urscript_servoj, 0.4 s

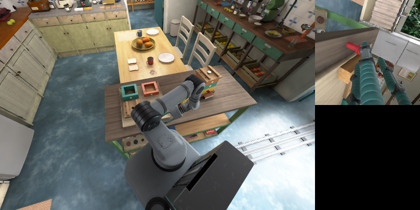R joints 3 91 81 89 -4 86 9, 310 -134 75, 40 80 -45, -68 59 44, 48. Torso joints 862. Base. Head -41 55. Camera -6 121 865, 43 -38 -82, -65 -76 0
servoj([0.0484, 1.5899, 1.4129, 1.5536, -0.0714, 1.5095, 0.1488])
rq_move(159)
set_torso([0.862])
set_base([0.000, 0.000, 0.0000])
set_head([-0.7140, 0.9588])

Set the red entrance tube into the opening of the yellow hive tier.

servoj([-0.0196, 1.6297, 1.4501, 1.5861, 0.0007, 1.4236, 0.1482])
set_base([0.000, 0.000, -0.0001])
